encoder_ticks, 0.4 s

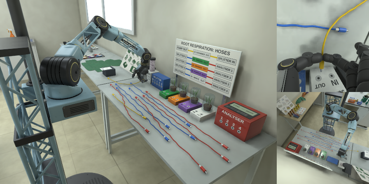R joints -54 69 -45 75 -108 -58 75, 773 465 46, 2 28 -96, -6 96 27, 0, tips 0 -13 158, 30 95 177, 0 8 161, -30 94 176. Torso joints 607. Base. Camera -23 -839 659, 46 78 -43, 86 -51 0
1438,2837,1534,2907,816,1392,2896,0,0,-13,158,30,95,177,0,8,161,-30,94,176,607,0,0,2048

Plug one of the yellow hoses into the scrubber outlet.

1449,2845,1532,2886,813,1385,2902,0,0,-1,151,30,95,176,0,-11,148,-30,94,176,607,0,0,2048
